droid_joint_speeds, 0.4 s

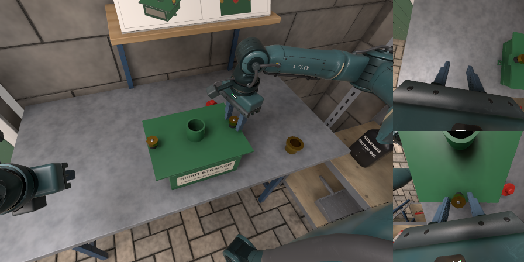R joints 45 65 -49 119 -106 96 -29, 380 -298 114, 0 1 -100, 97 -25 0, 42. L joints 98 44 -110 105 72 -47 -142, 540 131 153, 45 -29 -85, -53 -85 0, 40. Torso joints 409. Base. Camera 205 77 552, 41 -48 -78, -74 -68 3

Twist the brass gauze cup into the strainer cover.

[0.04, 0.01, 0.03, 0.02, 0.05, 0.06, 0.03, 0.29, 0.01, -0.07, 0.02, -0.02, 0.04, -0.06, 0.05, 0.58, 0.000, 0.000, 0.000, 0.000]
